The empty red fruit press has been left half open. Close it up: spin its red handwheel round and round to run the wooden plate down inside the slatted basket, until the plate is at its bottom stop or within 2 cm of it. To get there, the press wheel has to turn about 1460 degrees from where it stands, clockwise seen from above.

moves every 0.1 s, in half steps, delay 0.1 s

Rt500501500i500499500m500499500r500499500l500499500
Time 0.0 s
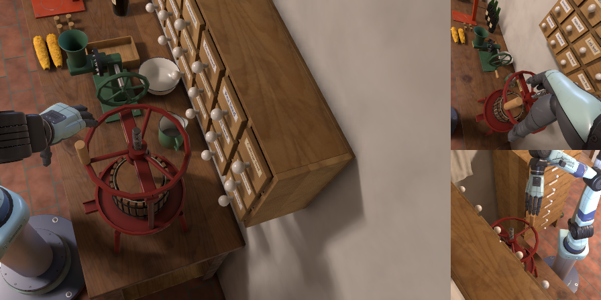C561 R440707359500600500542500591096t515488623i521606624m504606625r487607622l472604602e352707344

R500500500503504501500t500512501i500488501m500488500r500488500l500491505
R502502499506512503500t500511501i500486501l500492504
R504502498510524506500t500514501i500487501m500488500r500489500
R504504498515532510500t500506500i500495500m500495500l501495502
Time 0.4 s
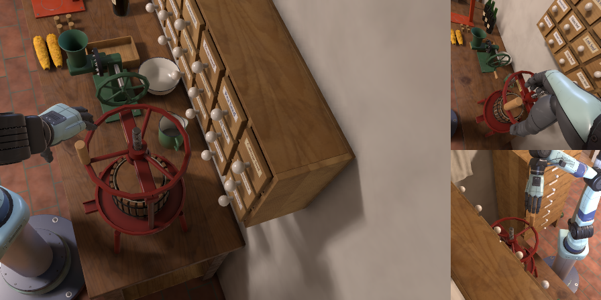C561 R440708359499600502546498589080t515499624i521593625m504595625r487596622l472596607e352707344

R504504500517538511500t500505500i500496500m500495500r500495500l500495502
R505504497518540513500t500501500i500502500m500499500r500495500l500497501
R506502499516542512500t500508500i500497500m500498500
R505504497514542513500t500501500i500501500m500500499
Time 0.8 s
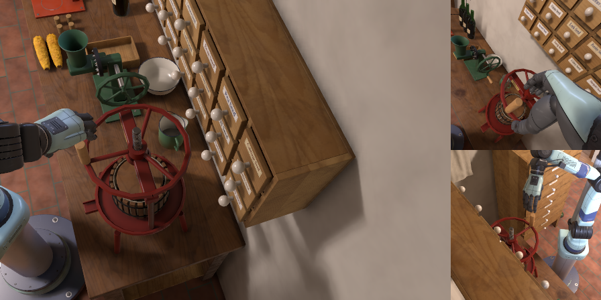C561 R441708359494599514565494575071t515504624i521590626m504591625r488589622l473589609e348706347

R504504500514542513500t500508500i500496500m500498500
R504504498515542515500t500499500i500501500m500499500
R504502498513542516500t500498500i500499500m500498501
R504504498512542514500m500498500
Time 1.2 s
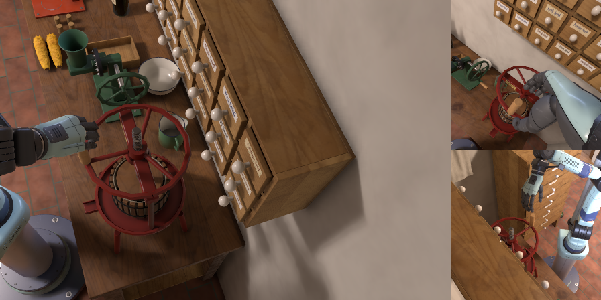C561 R442709360490596525583494555064t515509625i521588626m504589625r488588622l473587610e344706347

R504504500510542515500
R504504498510542515500
R504502498510544515500
R503504496512544514500
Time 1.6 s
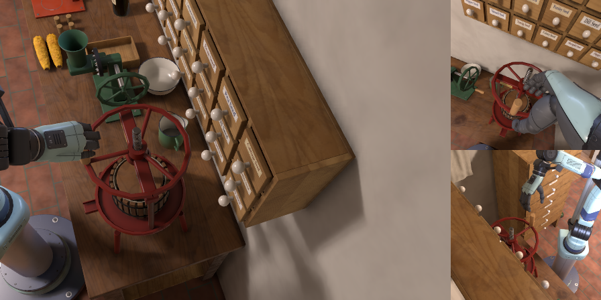C561 R442709360489593534595500531066t515506624i521588626m504587625r488588622l473588610e340707347

R502504499511544512500
R502506499511542512500
R500504500510542510500
R502504499512544509500
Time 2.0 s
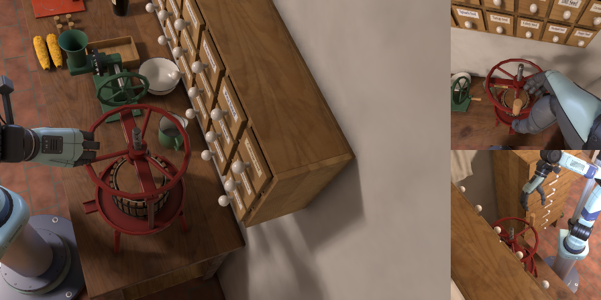C561 R443710360493590544600506504066t515506624i521588626m504587625r488588622l473588610e336708346

R500504500511544508500
R500506500513544507500
R500506500511544503500
R498506501512544500500
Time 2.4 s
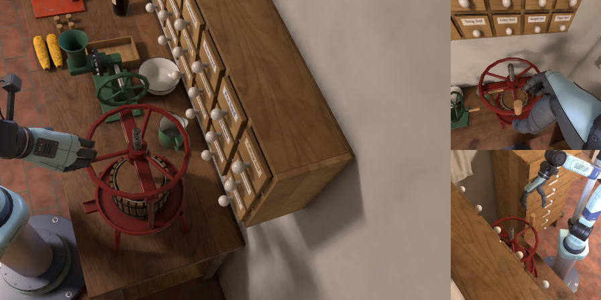C561 R443711360502586551597512477066t515506624i521588626m504587625r488588622l473588610e331709347

R497506499511544496500
R496508500511544491500
R496508502509544488500
R495508503509542484500
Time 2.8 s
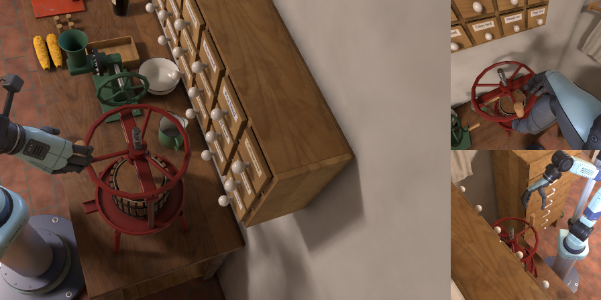C561 R444712360519582554587512452066t515506624i521588626m504587625r488588622l473588610e324711347

R493508504508542482500
R490510503508540477500
R493510504506534478500
R495508503505528479500
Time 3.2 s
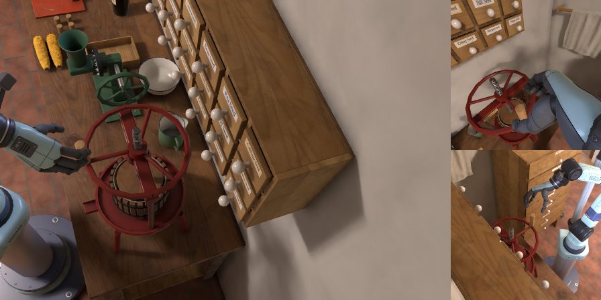C561 R443713361542575550573505432066t515506624i521588626m504587625r488588622l473588610e314715349

R497506504501518486500
hold
hold
hold
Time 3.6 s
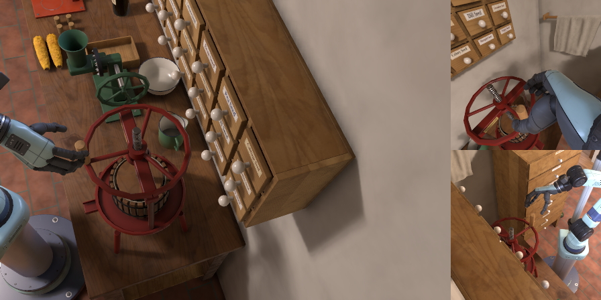C561 R443714361554571546565500424066t515506624i521588626m504587625r488588622l473588610e308717353

R502504499t500501500m500499500r500499500
R508526507t500512500i500489500m500488500r500488500l499491500
R516552516
R523578526t500511500i500490500m500489500r500489500
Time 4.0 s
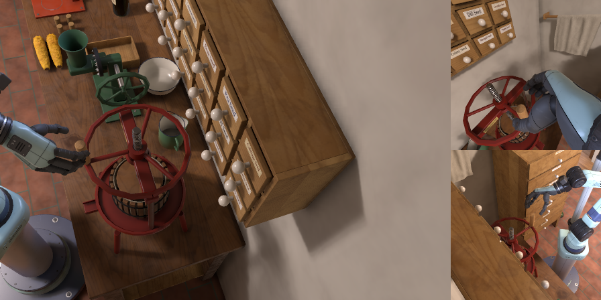C561 R444716362554571546565500424054t515512625i521582626m504581625r488582622l473582611e308717353

R526586527t500503500i500495500l500500499
R524580523t500502500i500496500l500498499
R520560519l500497500
R511534512t500508499i500495499m500498500
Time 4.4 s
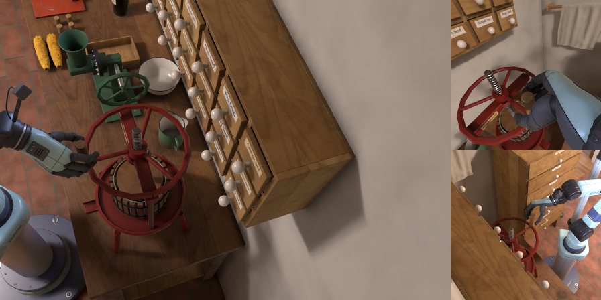C561 R448731366553571546566500424040t515519625i521574626m504574625r488574622l472578609e308717354

R505514504t500501500i500500499m499500500l500499500
Ri500501500m500501500
Rm500501500
hold
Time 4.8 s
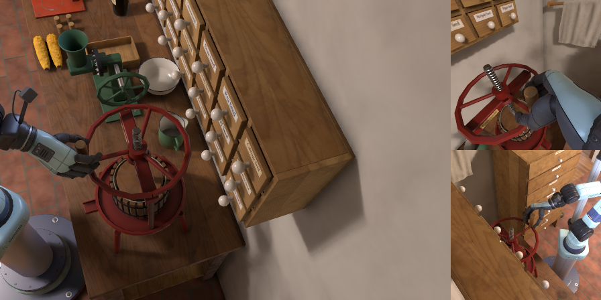C561 R449734367553571546565500424037t515521624i521573625m504574625r488574622l472576609e308717355

Rt501508500i500493500m500492500r500494500l500493500
Rt501513500i501492500m500493501r500492500l500488499
Rt501512500i501492500m500493501l500488499
Ri500491499m500492500l501488498
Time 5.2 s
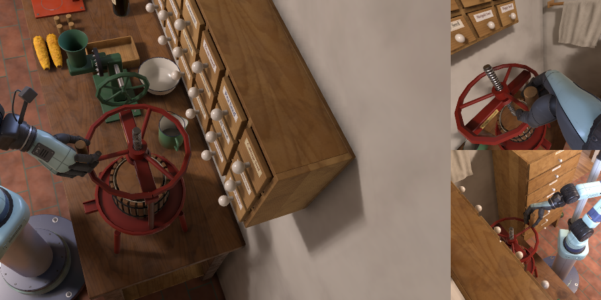C561 R449734367553571546566500424023t516529625i522567626m504567626r488568622l472567609e308717355

Ri500491499m500493499l502489497
Ri499491498l503490497
Ri499490498l504490496
Ri499490497l504491495
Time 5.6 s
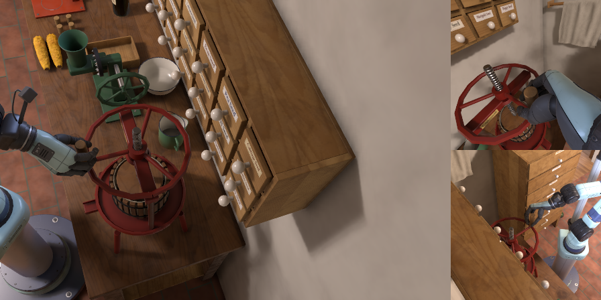C561 R449734367553571546566500424009t516534625i521556624m504560625r488566622l474553605e308717355

Rl504491495
Rl503493495
Rl502496496
hold
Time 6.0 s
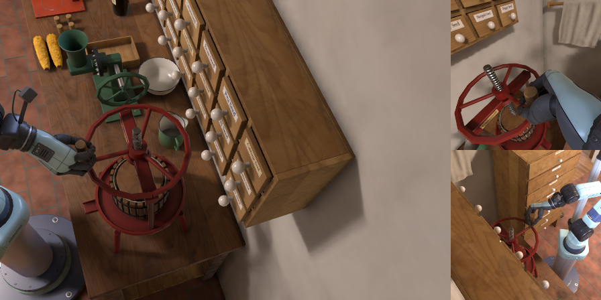C561 R449734367553571546566500424005t516534625i520548622m504560625r488566622l479543599e308717355

hold
R492500527500494500500
R485500556500488500500
R484500596500480500500
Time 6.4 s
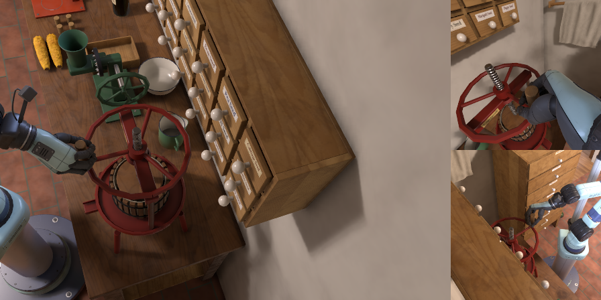C561 R449734369553571547567500426005t516534625i520548622m504560625r487568622l480542597e308717355

R494500618500478500500i500498499r500498499
R516502628500478500500r500497498
R538500627500480500500i500498499r500496498
R564500616i500499499r500496498l500502502
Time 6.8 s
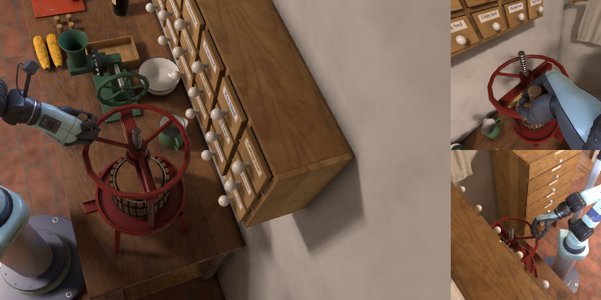C561 R449734390546571553576499435005t516534625i521547621m504560625r487567621l479541596e310716353

R583500605i500501500r500497499l500503503
R602502585502504499500r500499501l500503503
R616500566502510499500r500501502l499503502
R625500540502516499500r501501502l500501501
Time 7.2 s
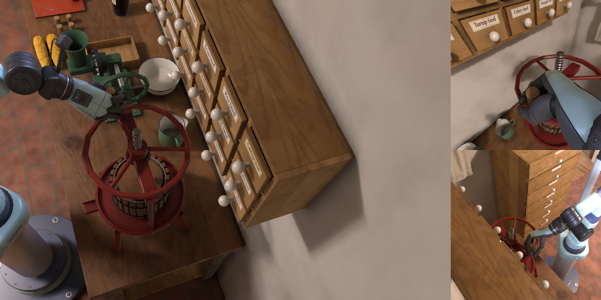C561 R464734408545571554577500437005t516534625i521547621m504560625r487565621l478543599e327709358

R631500517500522500500r501502502l500500499
R632500491502526499500r500501500l502498497
R628500471502526499500l502497496
R620500448502526499500l502497496
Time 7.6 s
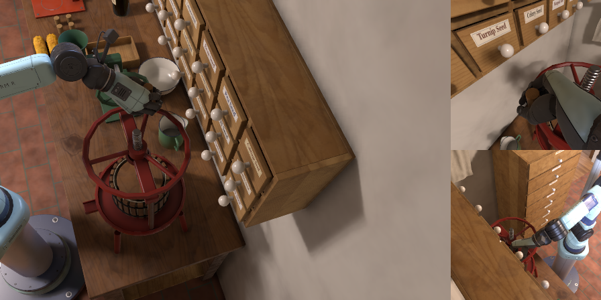C561 R488734410551571548568500427005t516534625i521548621m504560625r488567623l479542597e352705363

R609500428499526498500l501498499
R595502407499526498500l501501502
R577500391499526498500t499503499l500502503
R553500377500528500500t499504498l500502502
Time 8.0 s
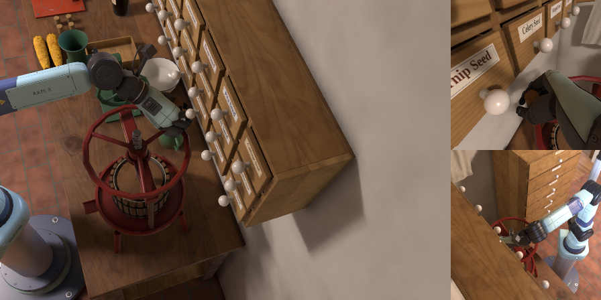C561 R507734397559571539556500417006t517532625i521548621m504560625r488567622l480540596e369706365

R534500371500528500500t499505498
R510500369500528500500t499504499
R489500369500528500500t499503500
R463498374500526500500
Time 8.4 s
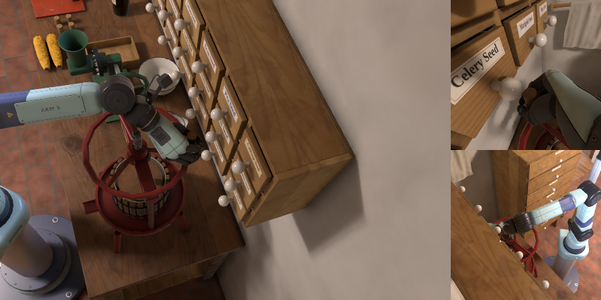C561 R513734373564571528540500409003t516535624i521548621m504560625r488567622l480541597e374707364

R443500381500526500500
R420498393500524500500t499501501
R404500409500522500500t499500501
R388498429500520500500t498498501i500499500
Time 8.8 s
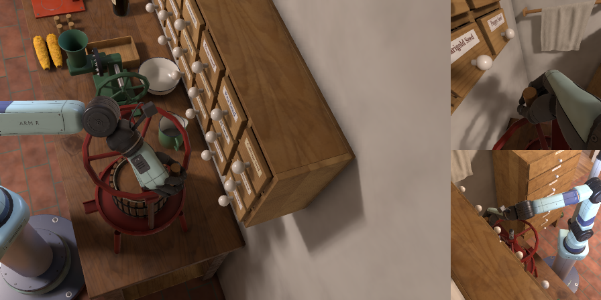C561 R502734352568571518525500403004t516535625i521548621m504560625r488567622l480541597e365705363

R378500449500516500500t498496501
R370500476500512500500t498495500e378508510
R367500498t499495500m500499500
R370500529498498501500t500499499i500497499m500498500
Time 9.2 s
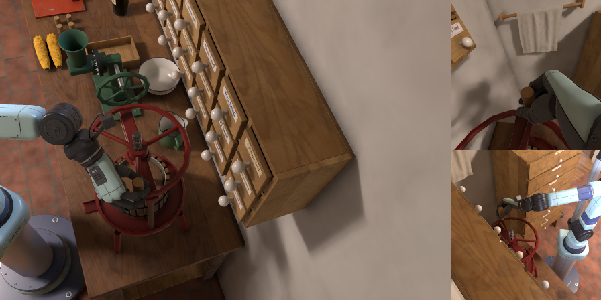C561 R480734343570570512516500401009t514530626i521549622m504561626r488567622l480541597e345705363

R375500551499490503500t502503499i500496498m500497499
R389500575499482503500t502504499i499494498m500496499
R403500588501476502500i499495497m500499499
R423500604500468500500t501502500i499497499m500501500
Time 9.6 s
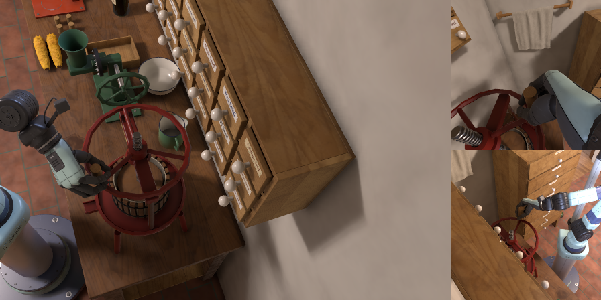C561 R458734353569571516523500403004t515532625i520545621m504558625r488567622l480541597e322710365

R440500615500460500500i500501500
R464500625500456500500i501504501
R481500627501454502500i502505501
R507500629501456502500i502505502
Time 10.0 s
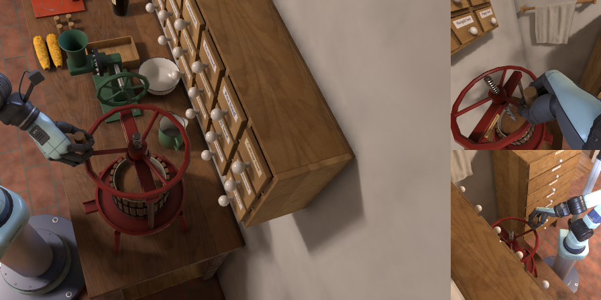C561 R448734374564570532545499411005t516533625i520548621m504559625r488567622l480541597e309716360

R527500627501458502500i501502501r500499499
R553500621500464500500i499499500r500497498
R571500612500472500500i499497499r500496498
R594500596500482500500r500496498l500502501
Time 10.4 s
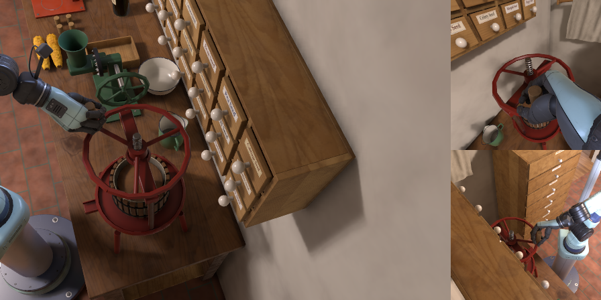C561 R453734397553571546566500425006t516534625i521550622m504559625r487567621l479540596e317713356

R609500577502490499500r500497499l500504502
R623500553502498499500r501499501l499505503
R629500531502504499500r501501502l499504503
R633500504500510500500r501502502l499502502
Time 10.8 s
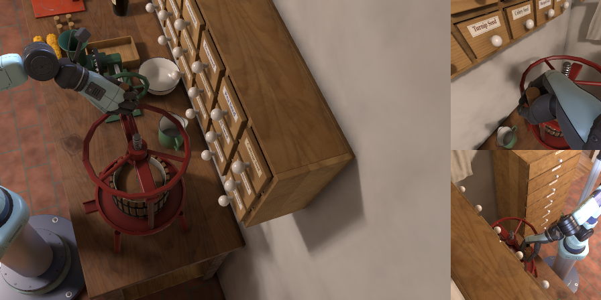C561 R473734411550571549570500428005t516534625i521548621m504559625r488564621l478543598e338706360

R632500482499514498500r500502501l501499500
R624502456501518497500l502496498
R616502436501522497500l504494496
R599500415502524499500r499500499l504495495
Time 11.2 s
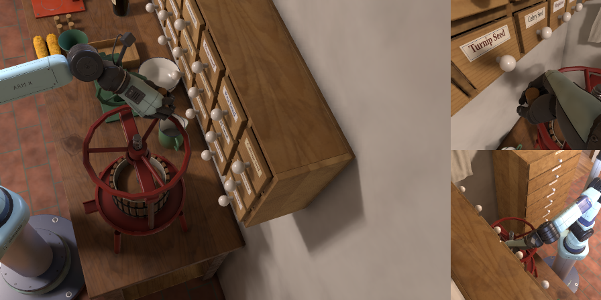C561 R497734407554571545563500423005t516534625i521548621m504559625r488566622l478541598e360705364

R584500401500526500500l503497496
R564498385500526500500t500501499l500501499
R545500375499528498500t499503498l499503502
R520498370499528498500t499504498l498504503
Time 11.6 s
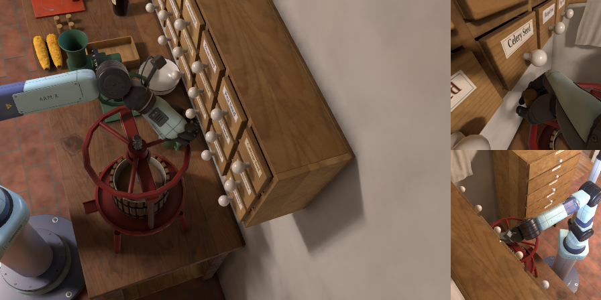C561 R511734388561571535550500413006t517533625i521548621m504559625r487566621l481538594e372706365

R498500368500528500500l499503503
R474500370500528500500t499502500
R455500377500526500500t499502501
R429498388500524500500t499505500
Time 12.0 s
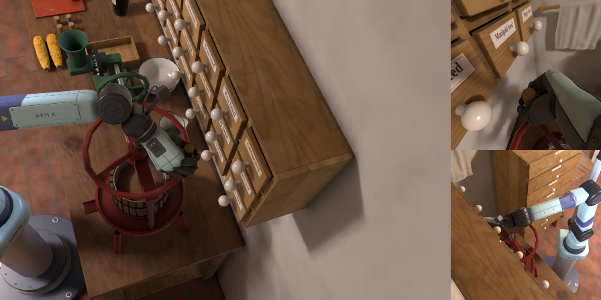C561 R511734364566571524534500406004t516535624i521548621m504559625r487566621l479542597e372706364

R413498400500524500500t499504500
R394500419500522500500t499501501
R382502440500518500500t498497501
R370500464500512500500t498494501
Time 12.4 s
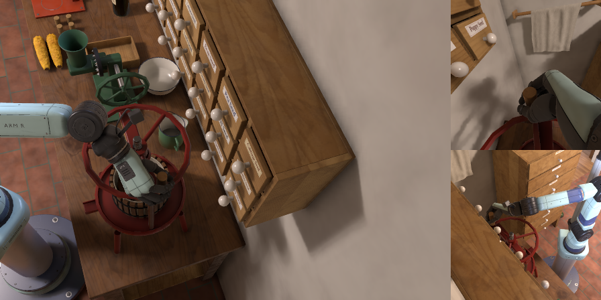C561 R495734347569571515521500402003t516536625i521548622m504559625r487566621l479542598e358705363

R367500487500508500500t498492500e375512505
R369500515498502501500t500495500i499499500e372520509
R373500538499496503500t502501499i499497499
R383500565499486503500t502505499i499495498m501497499
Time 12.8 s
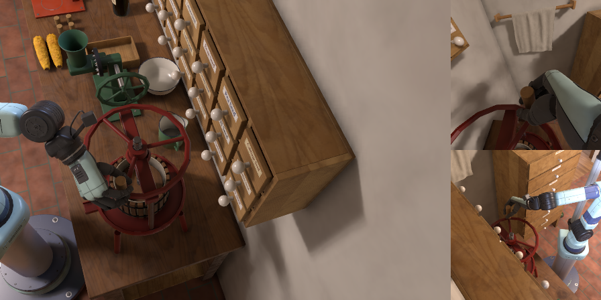C561 R471734345570570511516500401011t514528626i521549622m504561626r487566621l479542598e335706364

R395500583501478502500i500494497
R416500601500470500500m500499500
R435500609500464500500t501501500i500497499m499501501
R457500604501464502500i500500501
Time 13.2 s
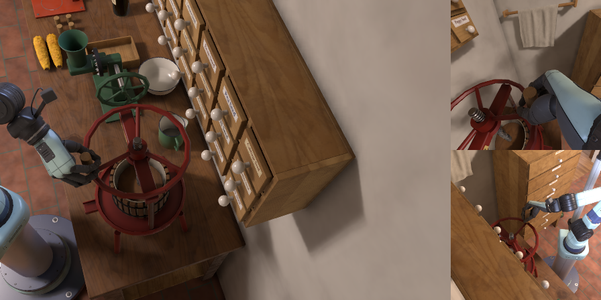C561 R453734360568570521530500405004t516533625i520545620m504558625r487566621l479542598e315713362

R474498585501468502500i500502502m500501500
R491500553501480502500i501504502
R497500524i501505501
Ri501505501
